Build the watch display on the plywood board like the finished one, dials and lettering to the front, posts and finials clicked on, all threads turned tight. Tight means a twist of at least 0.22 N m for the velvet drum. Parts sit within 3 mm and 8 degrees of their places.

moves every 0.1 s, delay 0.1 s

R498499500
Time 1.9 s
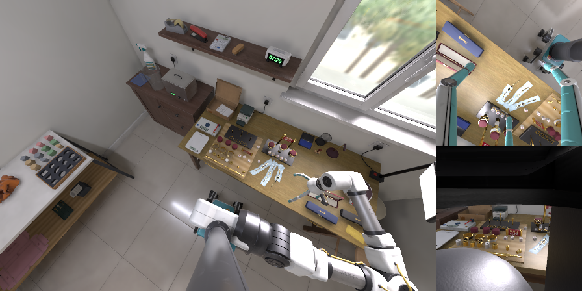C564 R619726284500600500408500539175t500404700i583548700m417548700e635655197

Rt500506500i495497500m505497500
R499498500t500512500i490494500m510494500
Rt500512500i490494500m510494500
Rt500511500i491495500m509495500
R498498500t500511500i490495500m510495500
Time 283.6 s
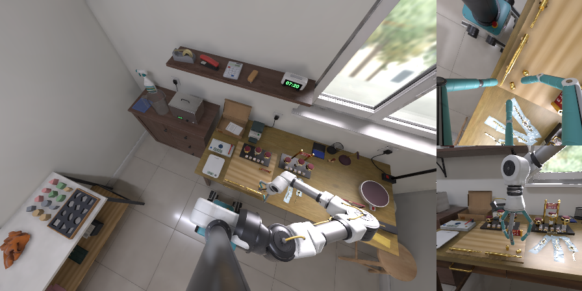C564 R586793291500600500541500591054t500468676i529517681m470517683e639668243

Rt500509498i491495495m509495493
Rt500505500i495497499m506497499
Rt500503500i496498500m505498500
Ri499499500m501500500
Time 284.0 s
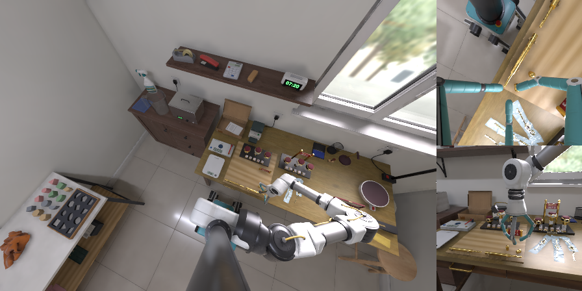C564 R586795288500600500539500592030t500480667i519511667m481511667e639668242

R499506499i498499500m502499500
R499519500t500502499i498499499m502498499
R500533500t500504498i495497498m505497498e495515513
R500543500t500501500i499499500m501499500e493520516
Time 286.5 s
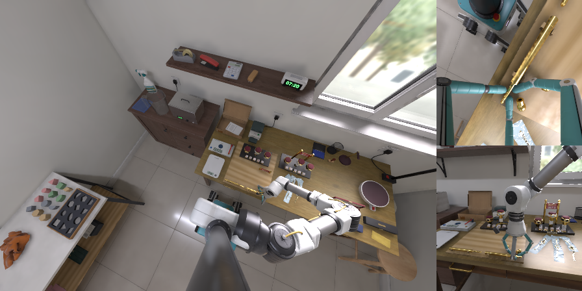C564 R586815288500600500539500592014t500487667i511507667m488507667e635678250

Rt500499500i500499500m504497500
Rt500499500i501500500m504497500
Rm504497500
Rt500503499i496498498m501499499
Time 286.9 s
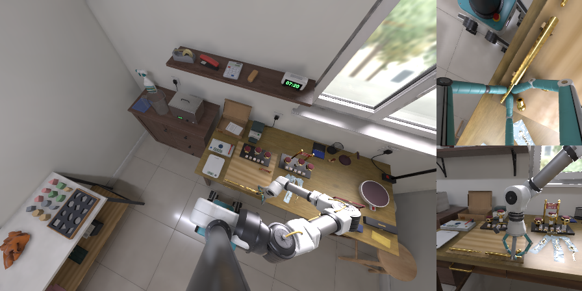C564 R586815288500600500539500592009t500488667i510506668m493505668e635678250

Rt500506498i494496497m503498497
hold
Rm503497497
hold
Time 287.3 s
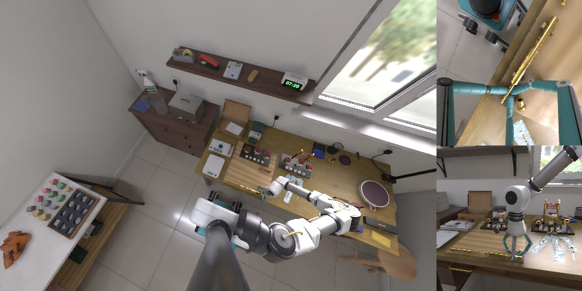C564 R586815288500600499539501592006t500489667i507505667m494505667e635678250

Rm502496498
Ri498497499
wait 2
R499496500t500504498i499497499m501497499
R498491500t500503498
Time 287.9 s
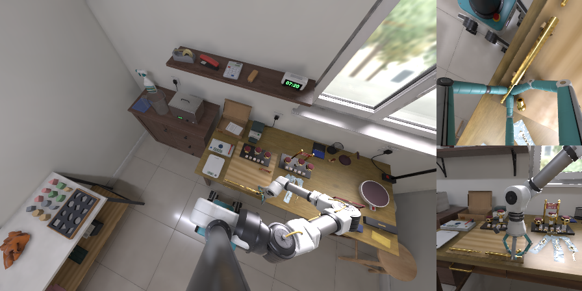C564 R586815288500600500539500592005t500489667i507505667m494505667e635678250

R497484500i500497499m500497499
R496478500
R493471501i500498500m500498500
R490465503
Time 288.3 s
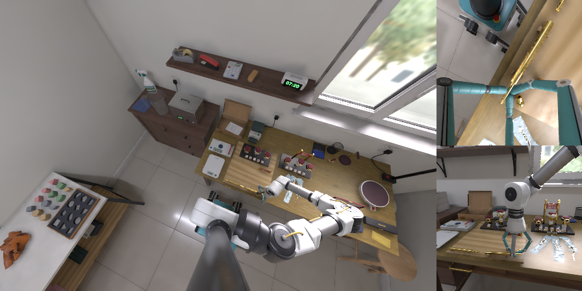C564 R586811288500600500539500592006t500489667i508505667m493504667e636676249

R486461504
R482458507t500503499m500498500
R478459508
R475461509
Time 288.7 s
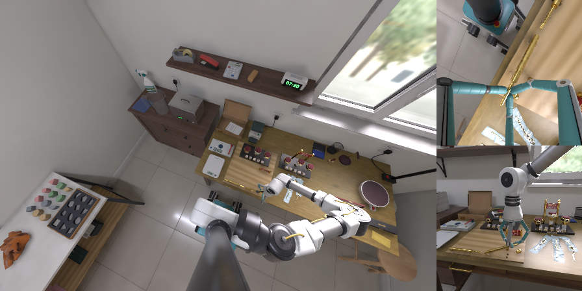C564 R582799290500600500539500592006t500489667i508505668m493505667e637671247

R473466510
R472469511e498492517
R472474511e496494521
R472478511i500497498m501500499
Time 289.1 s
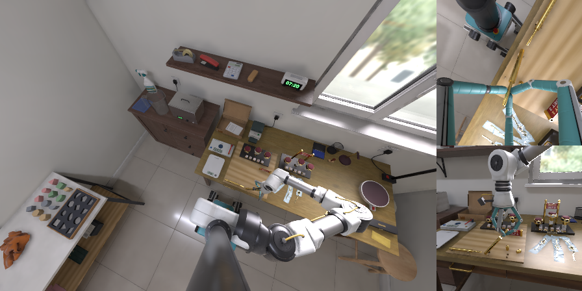C564 R574787293500600500539500592006t500489667i508505668m493503667e637669251

R473483509
R476486509t500502499i497498498m502500499
R478489508
R481490507
